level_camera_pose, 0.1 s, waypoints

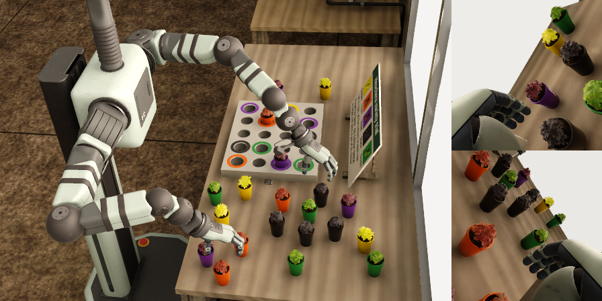R -103 1254 1067, 0 100 1, 99 0 11, 66, tips 13 0 105, 18 79 105, 3 79 105, -10 78 102. L 177 1254 1337, 0 100 1, -91 0 42, 66, tips 13 0 105, 18 -78 105, 3 -78 105, -10 -79 102. Base. Camera 1370, -5 65 76, 100 8 0
R474814517500600501599500511066t500500500i500500500m500500500r500500500 L544814584500600501409500542066t500500500i500500500m500500500r500500500 B500500500

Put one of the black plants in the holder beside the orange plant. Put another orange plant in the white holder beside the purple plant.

R472815513500600500600500510066m500499500 L546814581501600500409500541065
